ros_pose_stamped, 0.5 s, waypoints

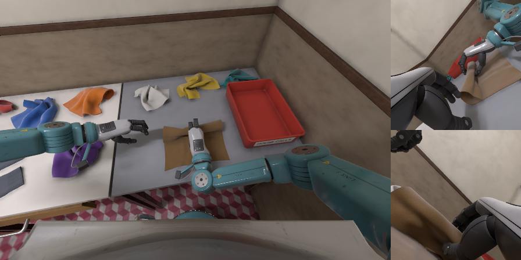R 475 9 41, 79 8 -60, 60 6 80, 24, tips 16 27 124, 21 66 125, 4 67 125. L 422 206 78, 25 -35 -91, -43 80 -42, 40, tips 15 -19 124, 21 -74 125, 4 -74 125. Base. Head 0 57. Camera 143 0 555, 54 0 -84, 0 -100 0
right_pose: {position: {x: 0.4746, y: 0.0093, z: 0.0414}, orientation: {x: 0.598, y: 0.665, z: 0.332, w: 0.299}}
right_gripper: {position: 0.0241}
right_thumb: {thumb_x: 0.0155, thumb_y: 0.0273, thumb_z: 0.1237}
right_index: {index_x: 0.0211, index_y: 0.0662, index_z: 0.1248}
right_middle: {middle_x: 0.0045, middle_y: 0.0667, middle_z: 0.1247}
left_pose: {position: {x: 0.4222, y: 0.2062, z: 0.0780}, orientation: {x: -0.242, y: 0.945, z: -0.203, w: 0.078}}
left_gripper: {position: 0.0398}
left_thumb: {thumb_x: 0.0154, thumb_y: -0.0194, thumb_z: 0.1243}
left_index: {index_x: 0.0213, index_y: -0.0740, index_z: 0.1253}
left_middle: {middle_x: 0.0043, middle_y: -0.0745, middle_z: 0.1253}
base: {forward: 0.0000, left: 0.0000, turn_left: 0.000}
head: {pan: 0.000, tilt: 1.000}

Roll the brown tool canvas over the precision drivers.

right_pose: {position: {x: 0.4636, y: 0.0079, z: 0.0367}, orientation: {x: 0.599, y: 0.666, z: 0.331, w: 0.297}}
right_gripper: {position: 0.0091}
right_thumb: {thumb_x: 0.0158, thumb_y: 0.0369, thumb_z: 0.1215}
right_index: {index_x: 0.0209, index_y: 0.0600, index_z: 0.1231}
right_middle: {middle_x: 0.0047, middle_y: 0.0637, middle_z: 0.1236}
left_pose: {position: {x: 0.4223, y: 0.2062, z: 0.0779}, orientation: {x: -0.243, y: 0.945, z: -0.203, w: 0.078}}
left_gripper: {position: 0.0403}
left_thumb: {thumb_x: 0.0155, thumb_y: -0.0187, thumb_z: 0.1245}
left_index: {index_x: 0.0216, index_y: -0.0741, index_z: 0.1253}
left_middle: {middle_x: 0.0043, middle_y: -0.0749, middle_z: 0.1250}
base: {forward: -0.0002, left: -0.0001, turn_left: 0.000}
